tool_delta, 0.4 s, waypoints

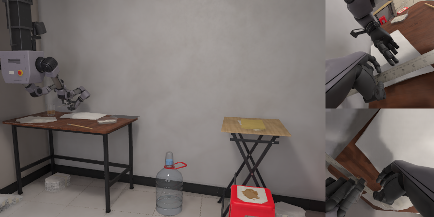R -969 421 2695, -100 5 1, 5 100 0, 24, tips 15 27 124, 22 66 125, 5 67 125, -11 40 66, -27 38 59. L -1003 421 2754, -2 100 -4, -100 -2 4, 13, tips 14 -26 108, 22 -64 109, 5 -45 63, -12 -42 56, -28 -40 51. Base. Camera 1279, 0 17 99, 100 0 0

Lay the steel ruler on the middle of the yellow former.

R500499544499500499501t500500500i500500500m500499500r500500500l500499501 L500501500500500500487t502488495i499511494m500500500r500500500l500500500 B500500500
